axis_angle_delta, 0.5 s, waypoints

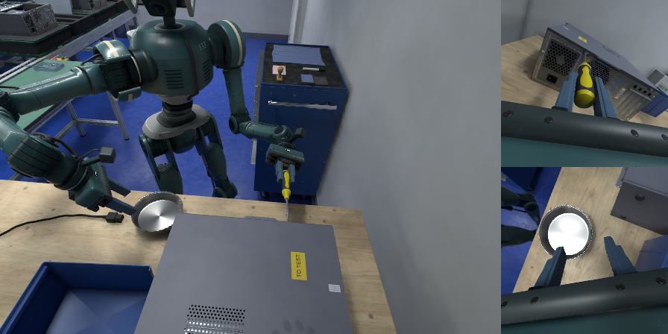R 437 -376 1082, 9 50 -86, 98 -18 0, 57. L 607 3 1048, 72 -70 0, -67 -69 27, 24. Camera 927 -429 1576, -54 50 -68, 65 76 4

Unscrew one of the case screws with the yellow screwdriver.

right position: 0.0 0.0 0.0
left position: -0.3 0.4 0.1; rotation: 0.71 -0.71 0.04 18.1; gripper: 0.0
